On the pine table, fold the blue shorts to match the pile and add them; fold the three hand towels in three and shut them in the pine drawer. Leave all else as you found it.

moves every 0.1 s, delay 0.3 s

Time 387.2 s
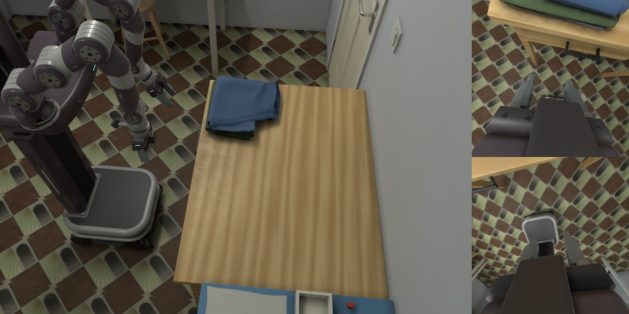C555 R415800461500600500491500400052e402674462 L426823548553585495491500400060e400706550

hold
hold
hold
hold
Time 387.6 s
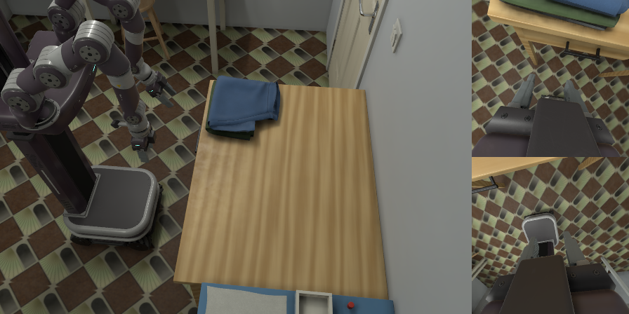C555 R415800461500600500491500400052e402674462 L426823548553585495491500400060e400706550

done
